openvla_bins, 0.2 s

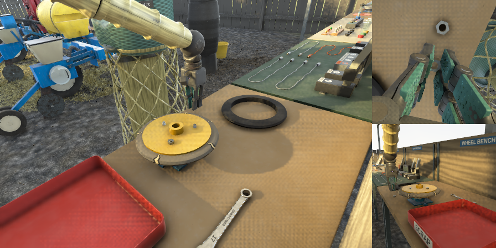R 35 -83 857, 6 83 55, -71 -36 61, 12. Base. Camera 462, -7 -83 -55

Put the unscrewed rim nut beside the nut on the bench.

129 141 137 128 128 128 1 128 128 128
